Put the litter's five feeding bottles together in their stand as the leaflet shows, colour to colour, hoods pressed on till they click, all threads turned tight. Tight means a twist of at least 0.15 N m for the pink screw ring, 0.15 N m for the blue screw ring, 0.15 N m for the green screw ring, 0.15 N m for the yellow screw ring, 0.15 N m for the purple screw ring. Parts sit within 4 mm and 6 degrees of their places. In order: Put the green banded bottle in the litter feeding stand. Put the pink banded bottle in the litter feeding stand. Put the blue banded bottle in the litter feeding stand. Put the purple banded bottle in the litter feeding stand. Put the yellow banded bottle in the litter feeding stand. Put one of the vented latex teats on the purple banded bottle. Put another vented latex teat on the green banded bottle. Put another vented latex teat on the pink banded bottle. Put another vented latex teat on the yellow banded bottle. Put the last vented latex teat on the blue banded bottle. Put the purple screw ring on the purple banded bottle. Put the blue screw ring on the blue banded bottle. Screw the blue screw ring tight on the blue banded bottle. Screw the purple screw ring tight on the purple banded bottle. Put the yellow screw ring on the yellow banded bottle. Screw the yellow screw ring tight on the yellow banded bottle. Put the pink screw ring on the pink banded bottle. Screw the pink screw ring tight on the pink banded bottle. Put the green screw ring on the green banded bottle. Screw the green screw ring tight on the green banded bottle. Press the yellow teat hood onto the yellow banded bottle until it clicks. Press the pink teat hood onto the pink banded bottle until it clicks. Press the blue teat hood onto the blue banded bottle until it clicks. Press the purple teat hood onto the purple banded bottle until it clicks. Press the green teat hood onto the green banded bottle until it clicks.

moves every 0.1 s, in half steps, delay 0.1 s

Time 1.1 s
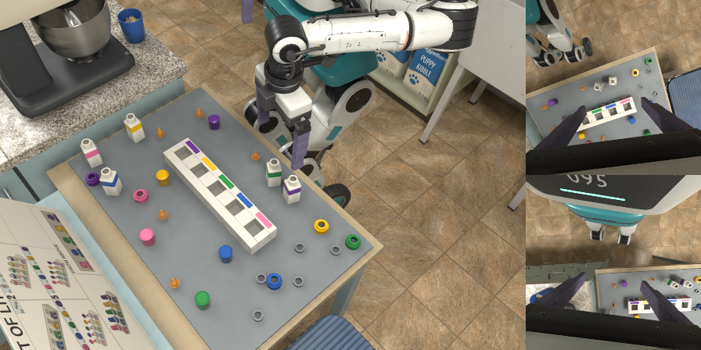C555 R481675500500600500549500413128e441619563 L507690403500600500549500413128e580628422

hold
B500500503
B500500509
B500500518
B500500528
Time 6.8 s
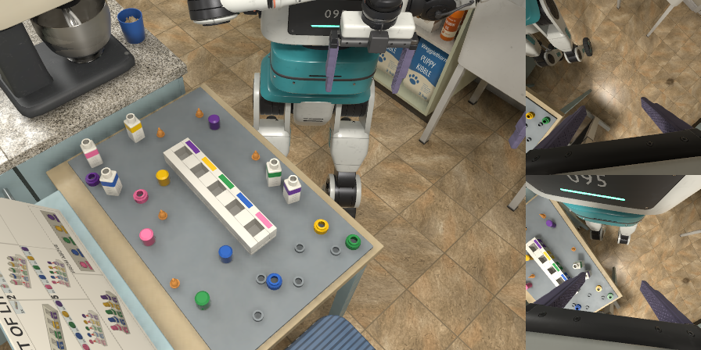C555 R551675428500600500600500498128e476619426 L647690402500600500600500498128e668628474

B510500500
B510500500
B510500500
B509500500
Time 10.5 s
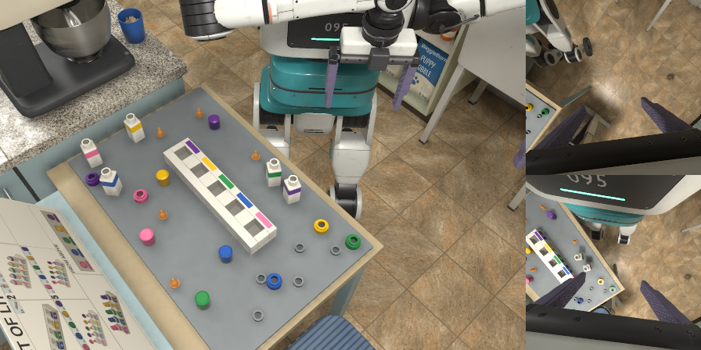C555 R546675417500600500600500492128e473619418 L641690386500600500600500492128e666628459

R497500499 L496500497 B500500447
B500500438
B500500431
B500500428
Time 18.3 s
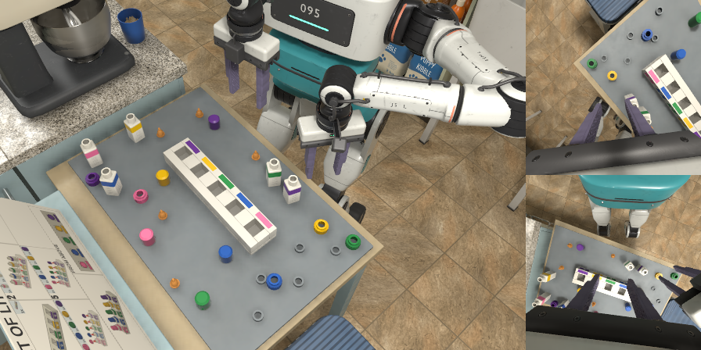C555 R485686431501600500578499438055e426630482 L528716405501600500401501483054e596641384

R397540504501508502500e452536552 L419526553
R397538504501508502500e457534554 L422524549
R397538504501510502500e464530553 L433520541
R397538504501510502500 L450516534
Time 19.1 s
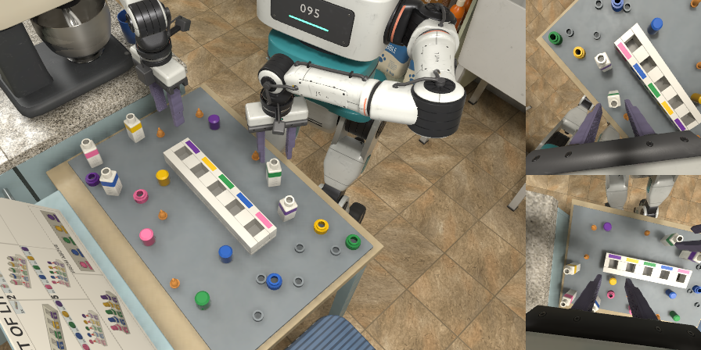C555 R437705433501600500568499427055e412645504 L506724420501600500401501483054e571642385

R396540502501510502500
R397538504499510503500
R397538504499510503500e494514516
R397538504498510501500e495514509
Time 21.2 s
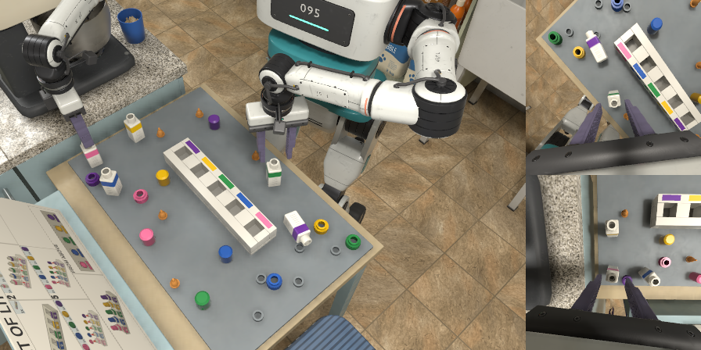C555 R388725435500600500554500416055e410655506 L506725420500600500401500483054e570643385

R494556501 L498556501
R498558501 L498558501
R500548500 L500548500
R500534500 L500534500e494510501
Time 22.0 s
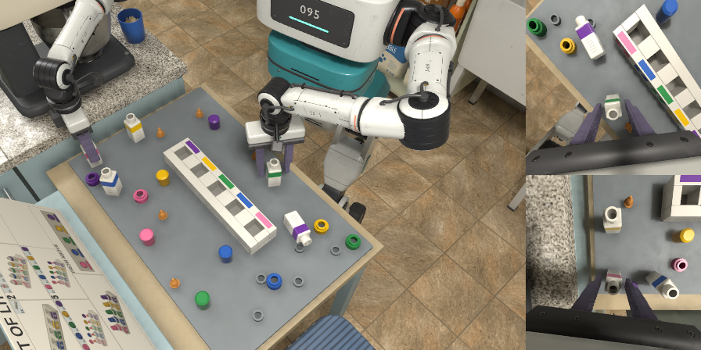C555 R387739435500600500554500416055e410661506 L506739420500600500401500483054e568650384

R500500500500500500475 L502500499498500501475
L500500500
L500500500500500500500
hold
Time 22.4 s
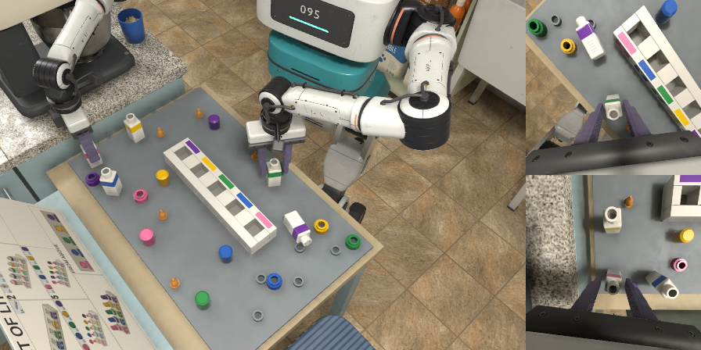C555 R387739435500600500554500416055e410661506 L506739420500600499401500483033e568649384

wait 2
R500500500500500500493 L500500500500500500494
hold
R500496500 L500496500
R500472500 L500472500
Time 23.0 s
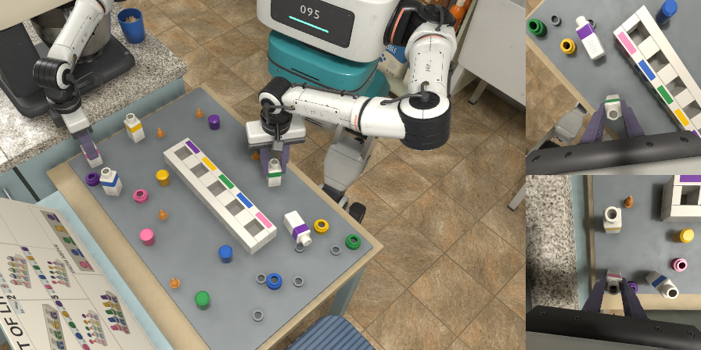C555 R387739435500600500554500416033e410661506 L506739420500600500401500483033e568649384

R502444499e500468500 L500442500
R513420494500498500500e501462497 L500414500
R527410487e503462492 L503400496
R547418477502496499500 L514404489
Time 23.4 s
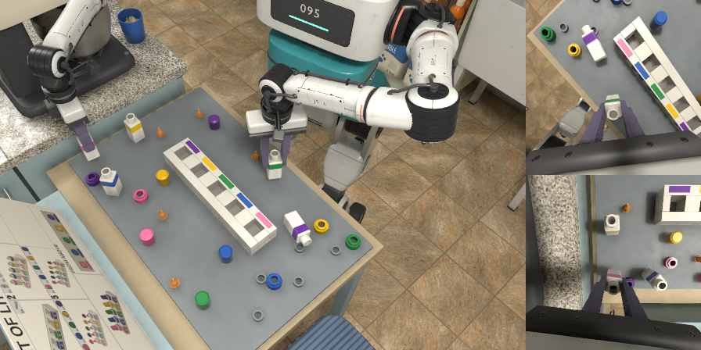C555 R389726434500600499554499416033e410654506 L506725420500600499401500483033e571640385

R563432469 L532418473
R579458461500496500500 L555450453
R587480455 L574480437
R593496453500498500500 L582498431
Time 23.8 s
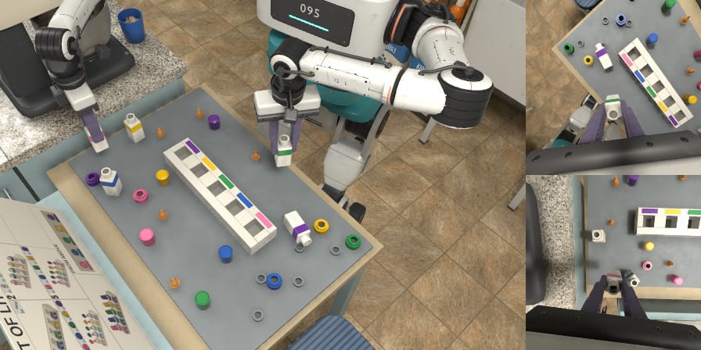C555 R403713426500600500557500418033e412649500 L515710413500600500401500483033e587638384

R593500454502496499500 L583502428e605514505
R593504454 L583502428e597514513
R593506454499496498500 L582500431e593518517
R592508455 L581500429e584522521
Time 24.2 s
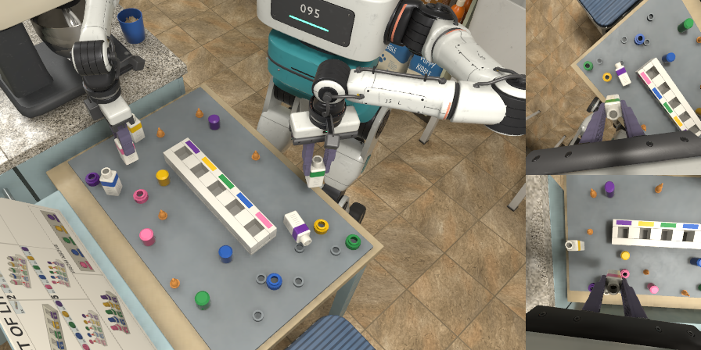C555 R424713416500600501558501419033e417648489 L532710397499600500401499483033e610642386

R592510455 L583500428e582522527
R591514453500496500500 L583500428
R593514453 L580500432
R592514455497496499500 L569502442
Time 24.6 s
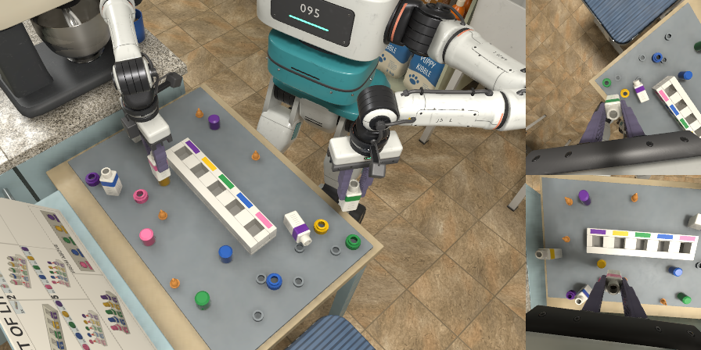C555 R446716405500600501560501420033e424649476 L552710379500600500401500483033e627647392

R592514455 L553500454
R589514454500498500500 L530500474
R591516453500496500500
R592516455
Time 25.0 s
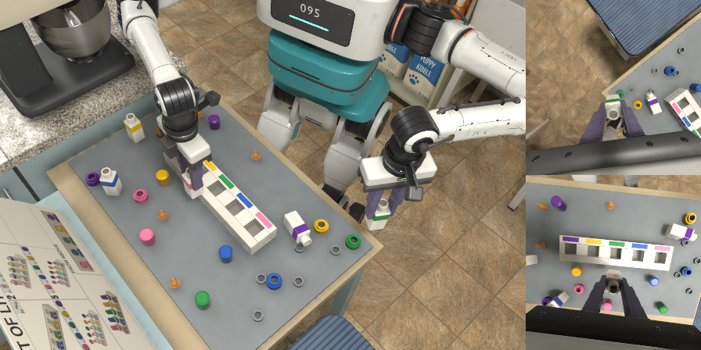C555 R464719396500600501562501421033e437651463 L560710373500600500401500483033e632649395

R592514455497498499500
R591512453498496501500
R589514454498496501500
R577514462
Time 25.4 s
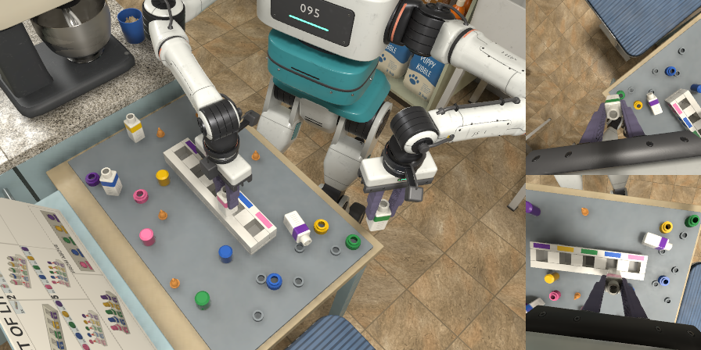C555 R484722386500600501564501423033e454653452 L560710373500600499401500483033e631649395

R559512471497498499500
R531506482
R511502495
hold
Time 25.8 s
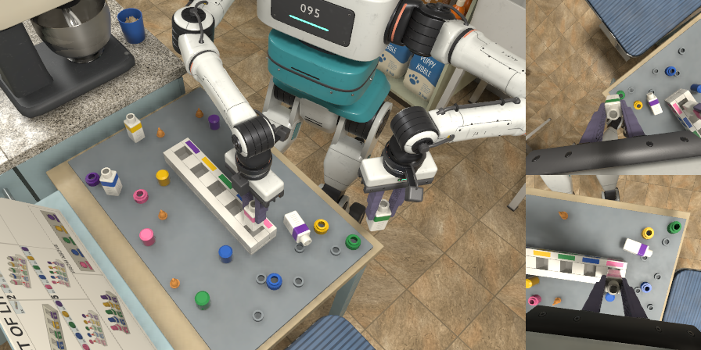C555 R495724380500600500565500424033e462655448 L560710373500600500401500483033e631649395

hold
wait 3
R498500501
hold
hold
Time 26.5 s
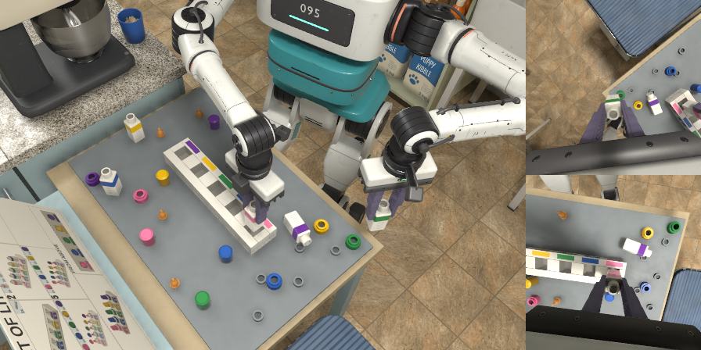C555 R494724381500600500565500424033e462655449 L560710373500600500401500483033e631649395

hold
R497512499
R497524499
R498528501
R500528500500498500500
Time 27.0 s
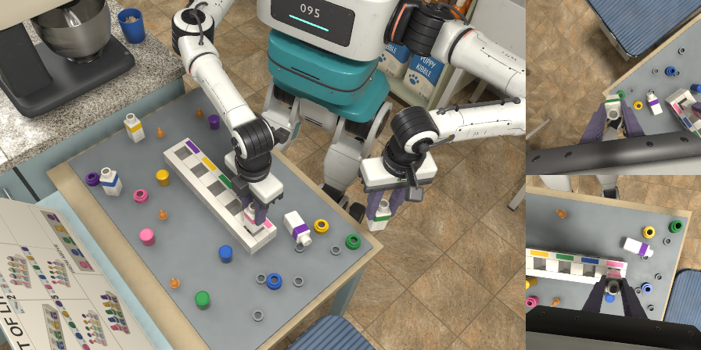C555 R494728381500600500565500424033e462657449 L560710373500600500401500483033e631649395

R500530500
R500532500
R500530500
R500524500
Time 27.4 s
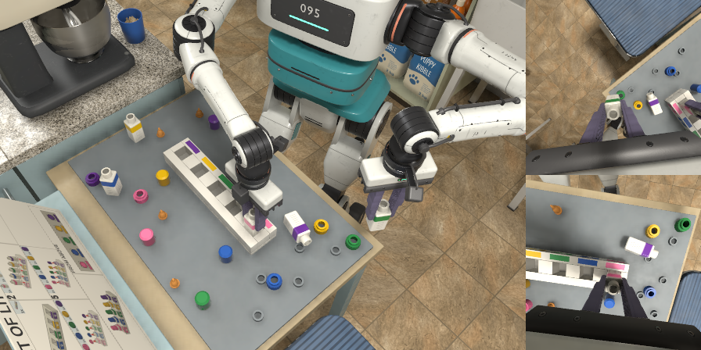C555 R494735381500600500565500424033e462660448 L560710373500600500401500483033e631649395

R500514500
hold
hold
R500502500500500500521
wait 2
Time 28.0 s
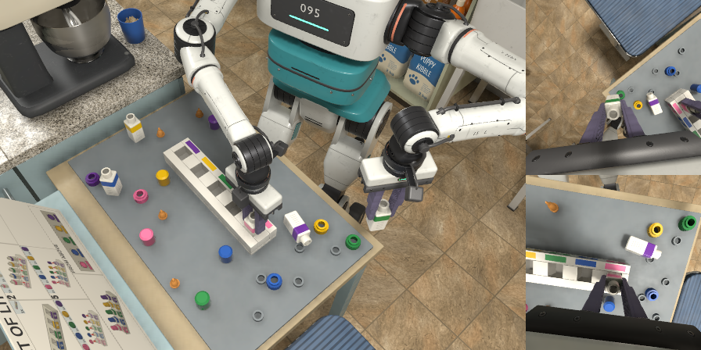C555 R494736381500600500565500424033e462661448 L560710373500600499401500483033e631649395

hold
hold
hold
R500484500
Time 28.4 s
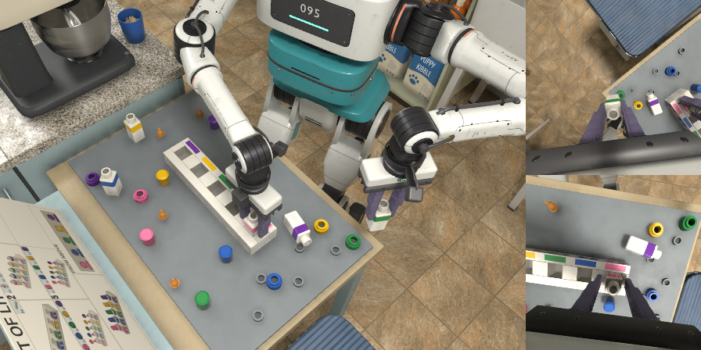C555 R494737381500600500565500424054e462661448 L560710373500600500401500483033e631649395

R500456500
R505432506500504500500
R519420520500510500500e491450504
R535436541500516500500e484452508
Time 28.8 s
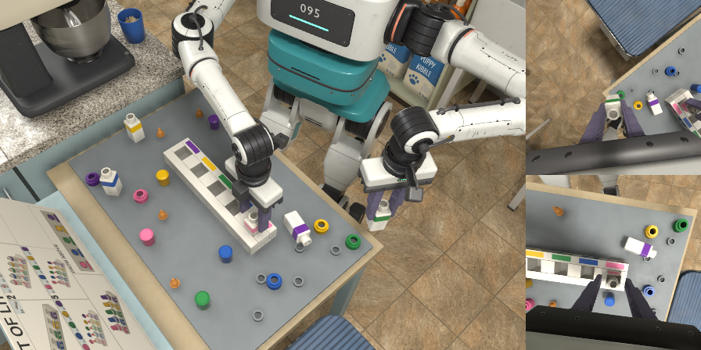C555 R495726382500600500564499423054e460654449 L560710373500600500401500483033e631649395

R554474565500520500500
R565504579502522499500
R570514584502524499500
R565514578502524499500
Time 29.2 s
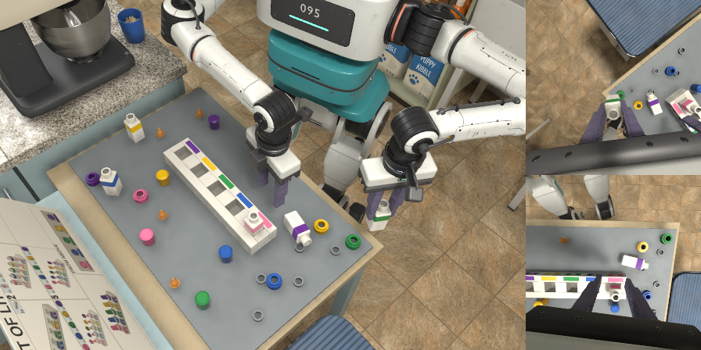C555 R507721396500600499551499414054e456649451 L560710373500600500401500483033e631649395

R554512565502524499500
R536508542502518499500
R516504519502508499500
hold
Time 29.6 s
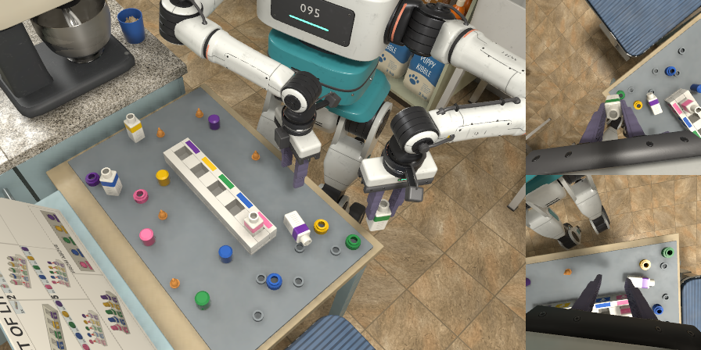C555 R517723408500600499538500407054e456648451 L560710373500600500401500483033e631649395

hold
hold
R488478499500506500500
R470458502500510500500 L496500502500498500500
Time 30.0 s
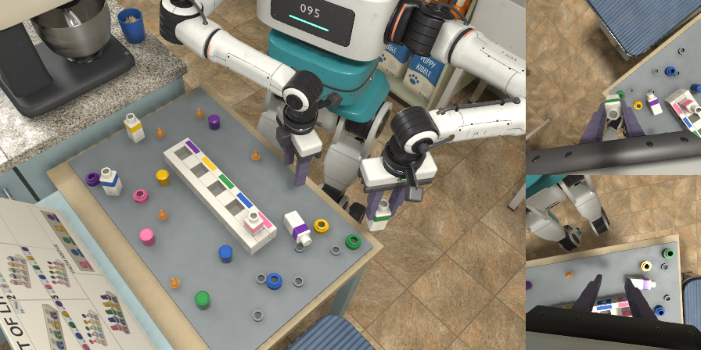C555 R517723408500600500537500407054e456648452 L560710373500600500401500483033e631649395

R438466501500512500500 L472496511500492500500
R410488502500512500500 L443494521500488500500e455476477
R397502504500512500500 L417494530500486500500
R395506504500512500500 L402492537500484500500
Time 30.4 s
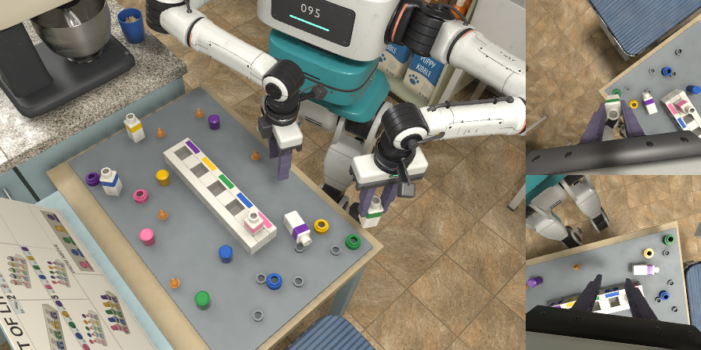C555 R502717408500600499528499404054e443646459 L551710376500600499403500477033e623645391

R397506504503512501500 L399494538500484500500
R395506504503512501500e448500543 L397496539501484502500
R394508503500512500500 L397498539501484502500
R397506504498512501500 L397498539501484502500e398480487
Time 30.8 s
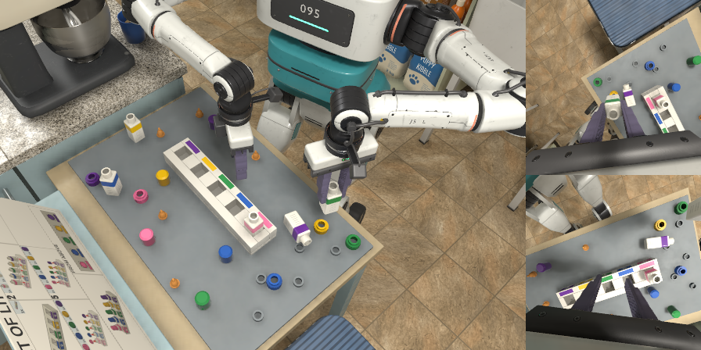C555 R479719409500600500520500402054e431647469 L529708385501600500406501465033e601641384

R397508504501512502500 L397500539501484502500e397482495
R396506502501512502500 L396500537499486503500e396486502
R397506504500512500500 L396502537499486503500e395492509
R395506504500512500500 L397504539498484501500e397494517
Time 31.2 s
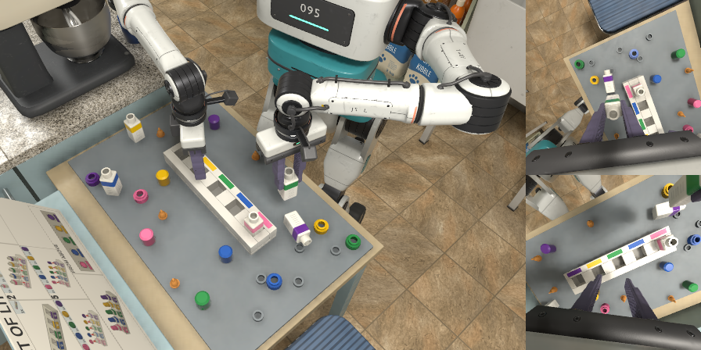C555 R456720410500600500511500401054e422649479 L507708394501600500411501454033e578637385

R395506504501512502500 L401520539500484500500
R397506504501512502500 L406536535501484502500
R396508502500512500500 L410550530499484503500
R396508502498512501500 L415556531499486503500e419526531
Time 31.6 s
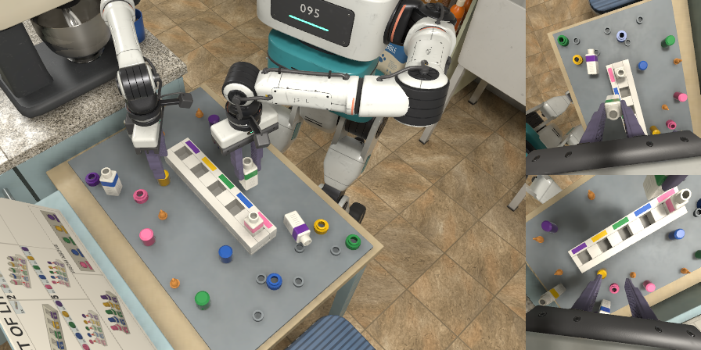C555 R434721411501600500502500400054e418651485 L485714402501600500418501443033e556641390

R397506504499512503500 L426554527499486503500e428528531
R400506504501512502500 L443542521499486503500e446526526
R414506502501512502500 L471524510499490503500
R434504501499512503500 L491508500
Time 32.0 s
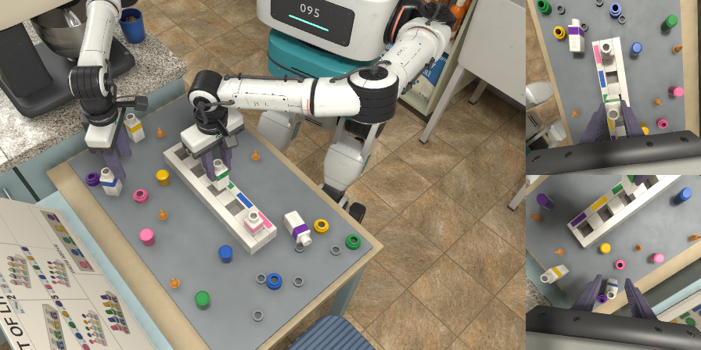C555 R409723412501600500491500400054e417653486 L471724408501600500424500435033e544646396

R464500500
R487500500
R497500499500500500500
hold
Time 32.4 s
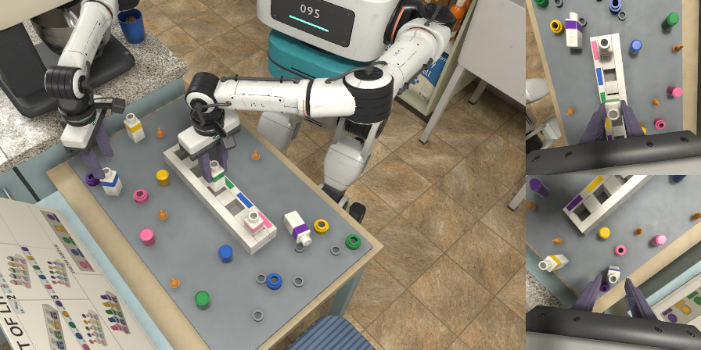C555 R404723412500600500488500401054e417653486 L471724408500600500424500434033e544646396

hold
hold
hold
R500520500500502500500 L499512503
R497542499500504500500 L497522504
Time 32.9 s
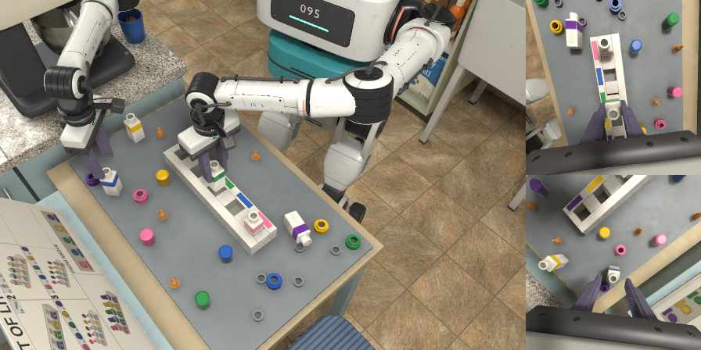C555 R404724412500600500488500401054e417654486 L471725408500600500424500434033e544647396

R497558499 L496526502
R500558500500502500500 L499526498
R500548500 L500530500
R498534501 L500534500
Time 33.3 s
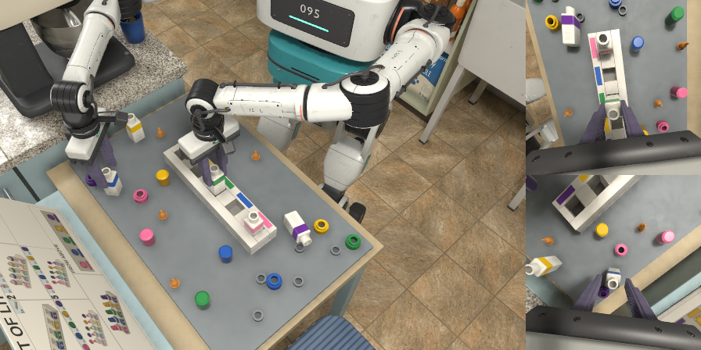C555 R404736412500600500486500401054e418659485 L470731408500600500424500435033e543650396

R498518501 L500530500
R500506500 L500524500
L500512500
hold
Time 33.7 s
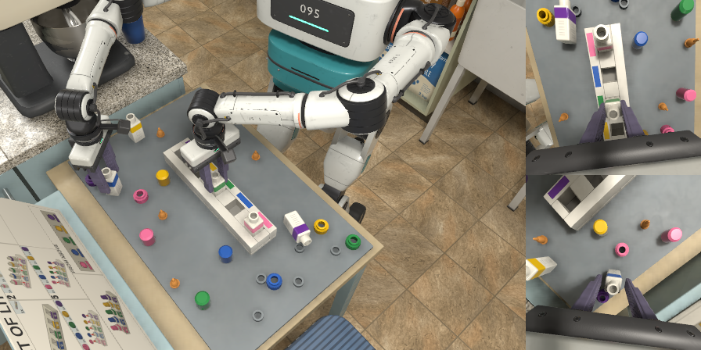C555 R404739412500600500486500401054e418661485 L470736408500600500424500434033e543653396

hold
R500500500500500500475 L500502500500502500517
hold
hold
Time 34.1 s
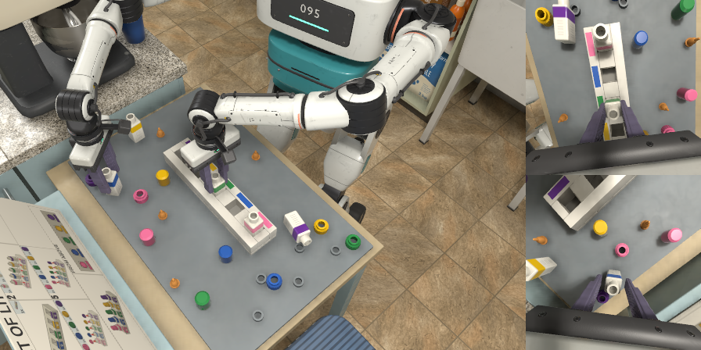C555 R404739412500600500486500401054e418661485 L470736408500600500424500435033e543653396

hold
hold
hold
R502484499500498500500 L500484500
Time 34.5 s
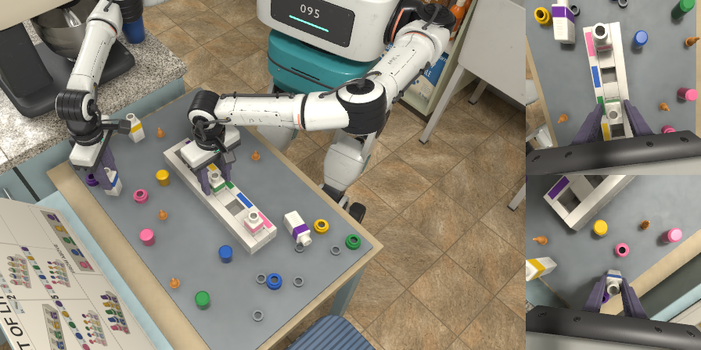C555 R404739412500600500486500401033e418661485 L470737408500600500424500435050e543653396

R504454498500492500494 L500456500e501472502
R524434495500486500500 L507430496e511454499
R559434489500478500500 L524416490
R585444483500474500500 L549430478
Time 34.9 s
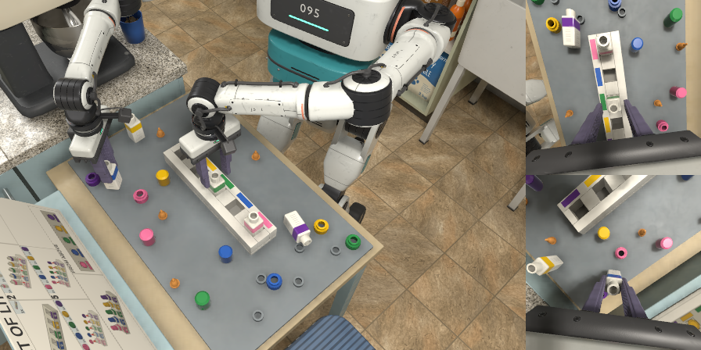C555 R413726410500600499499499400033e417655486 L474721407500600500424499435050e546645395

R599452479500474500500e515466480 L576462465
R602460477502474499500e521474470 L595490458
R604462476502474499500e525478465 L601498455501498497500
R602462477502474499500 L601502455
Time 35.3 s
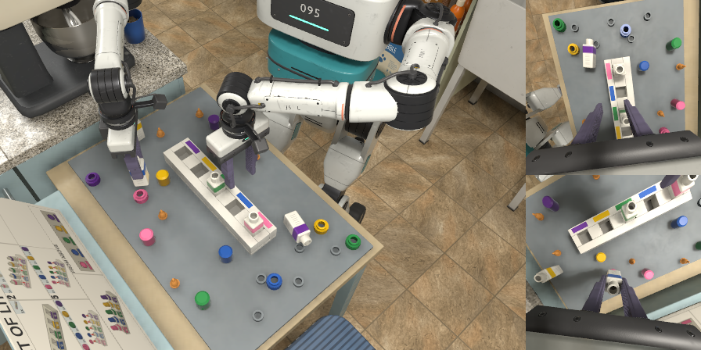C555 R432718406500600500516500401033e422649480 L491718398500600500424499435050e565641387

R603464479499474498500 L601502455
R605470478499474498500 L600502454e602500486
R607478477500474500500 L601500455e599498494
R608488476500474500500 L592500460e591502500
